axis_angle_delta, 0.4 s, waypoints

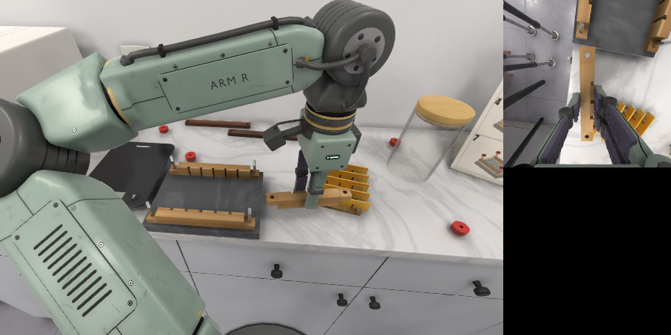R 525 -48 95, 1 -1 -100, 97 23 0, 19. Base. Head 9 43. Camera 238 12 412, 73 11 -68, 15 -99 0

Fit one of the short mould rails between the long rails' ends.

position: 1.4 4.6 1.5; rotation: 0.00 0.01 1.00 40.9; gripper: 0.0
base: 0.0 0.0 0.0
